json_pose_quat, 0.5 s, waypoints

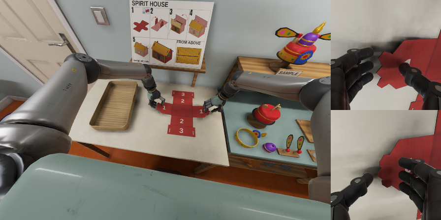R 631 -228 43, -1 23 -97, -4 97 23, 39, tips 0 -30 145, 23 28 146, 0 28 147, -23 28 147. L 630 150 33, 0 -23 -97, 4 -97 23, 40, tips 0 30 145, 23 -27 146, 0 -27 146, -23 -28 147. Base. Camera 127 12 702, 56 9 -82, 16 -99 0
{"right": {"position": [0.631, -0.228, 0.043], "rotation": [0.003, 0.021, -0.993, -0.113], "gripper": 0.039, "thumb": [0.000, -0.030, 0.145], "index": [0.023, 0.028, 0.146], "middle": [0.000, 0.028, 0.147], "ring": [-0.023, 0.028, 0.147]}, "left": {"position": [0.630, 0.150, 0.033], "rotation": [0.113, 0.993, 0.018, -0.002], "gripper": 0.040, "thumb": [0.000, 0.030, 0.145], "index": [0.023, -0.027, 0.146], "middle": [0.000, -0.027, 0.146], "ring": [-0.023, -0.028, 0.147]}, "base": [0.000, 0.000, 0.000]}

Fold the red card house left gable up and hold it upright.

{"right": {"position": [0.640, -0.216, 0.031], "rotation": [0.003, 0.018, -0.995, -0.096], "index": [0.023, 0.028, 0.147]}, "left": {"position": [0.632, 0.137, 0.031], "rotation": [0.094, 0.995, 0.017, -0.002], "gripper": 0.039, "index": [0.023, -0.028, 0.146]}}
